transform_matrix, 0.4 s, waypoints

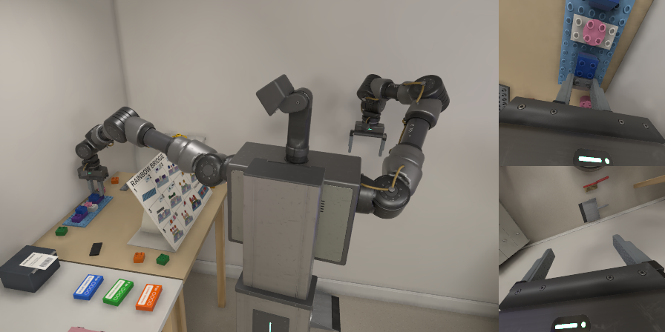R 563 -205 248, 0 0 -100, 0 100 0, 110. L 204 873 45, 0 0 -100, -15 99 0, 31. Base. Camera -839 -133 833, 85 26 -45, 30 -95 1
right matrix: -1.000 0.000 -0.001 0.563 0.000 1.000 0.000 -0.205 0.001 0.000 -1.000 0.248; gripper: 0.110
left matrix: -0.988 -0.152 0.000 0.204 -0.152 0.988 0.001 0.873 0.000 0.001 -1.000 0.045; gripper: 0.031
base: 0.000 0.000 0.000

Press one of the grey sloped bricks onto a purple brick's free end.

left matrix: -0.988 -0.151 -0.001 0.203 -0.151 0.988 -0.001 0.873 0.002 0.000 -1.000 0.031; gripper: 0.000
